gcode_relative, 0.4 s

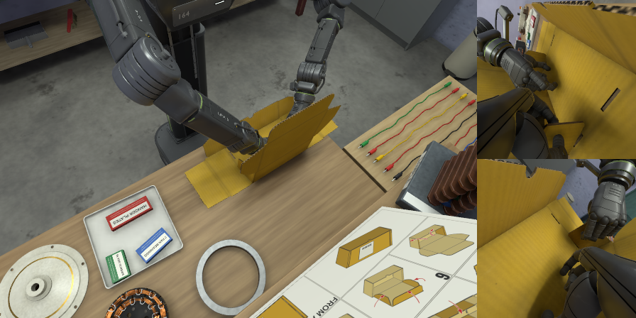R 487 -13 3, 18 0 -98, 5 100 1, 34, tips 12 8 92, 12 71 93, 5 37 62, -8 34 56, -18 33 50. L 495 118 32, 54 8 -84, -12 99 1, 0, tips 12 -27 91, 17 -39 90, 6 -40 54, -8 -37 45, -18 -35 43. Base. Camera 762 -368 778, -36 32 -88, 57 82 6

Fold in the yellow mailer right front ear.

T1 G91 G1 X-6.4 Y-9.2 Z64.1 A3.5 B0.4 C-4.6 S32.8
T1 M100 (thumb) -2.7 -2.7 -0.8
T1 M100 (index) 0.0 -2.0 -1.3
T2 G91 G1 X1.3 Y0.3 Z-2.3
